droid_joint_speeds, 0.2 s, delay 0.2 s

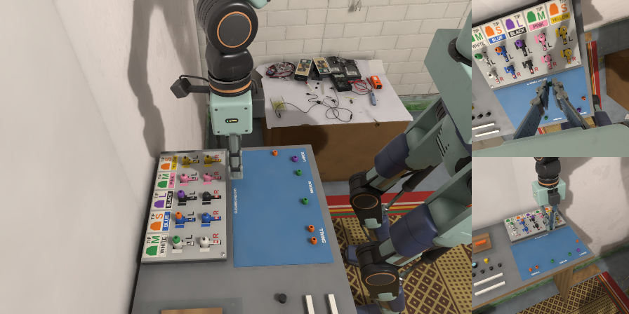R joints -21 40 3 103 -3 37 17, 487 193 55, 0 -1 -100, 15 -99 1, 10. Torso joints 407. Base. Camera 416 611 514, 11 -69 -72, -99 -13 -4

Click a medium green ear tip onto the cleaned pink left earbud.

[0.08, 0.35, 0.00, -0.78, 0.01, 0.43, -0.12, 0.93, 0.000, 0.000, 0.000, 0.00]
